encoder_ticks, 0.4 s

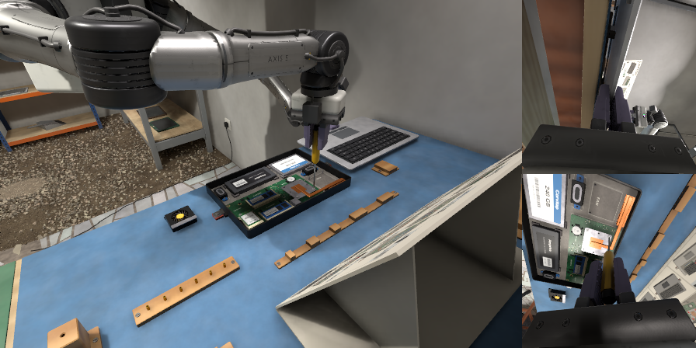R joints 83 25 -91 76 85 -84 -26, 616 -131 142, 0 0 -100, 98 -22 0, 16. L joints 53 42 -94 69 -121 -36 101, 639 231 12, 75 -66 0, 0 0 100, 5. Torso joints 300. Base. Camera 659 -672 406, -26 80 -54, 96 26 -7
2992,2333,1009,2915,3015,1087,1753,16,2650,2527,983,2829,669,1633,3192,5,300,0,0,2048

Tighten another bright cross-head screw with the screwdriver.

2978,2336,1028,2916,2997,1080,2400,0,2649,2527,984,2829,669,1631,3190,0,300,0,0,2048
